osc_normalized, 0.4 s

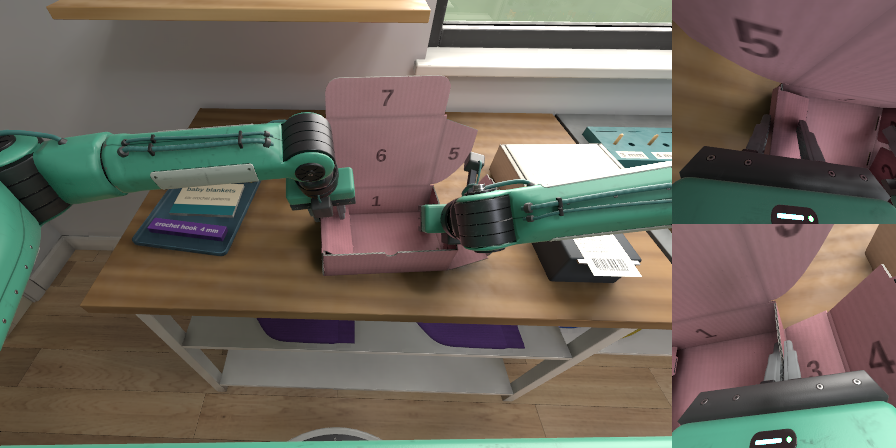R 568 -209 37, 70 1 -72, 2 -100 1, 2. L 557 7 59, 29 -12 -95, 1 -99 13, 38. Base. Head -1 49. Camera 131 -2 515, 66 -1 -75, -1 -100 0

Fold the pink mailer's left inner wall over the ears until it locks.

[0.000, 0.000, 0.000, 0.000, 0.000, 0.000, 1.00, 0.019, 0.041, -0.166, 0.176, 0.018, 0.048, 0.59, 0.000, 0.000, 0.000, 0.000, 0.000]
